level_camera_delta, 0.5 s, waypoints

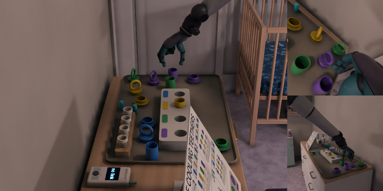R 95 749 1632, 0 100 0, -100 0 0, 55, tips 15 12 124, 24 82 126, 6 82 125, -10 41 66, -22 39 59. Base. Camera 839, -2 48 87, 100 4 0

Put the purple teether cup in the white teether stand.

R500534499500500500499t500500500i500500500m500500500r500500499l501500500 B500500500
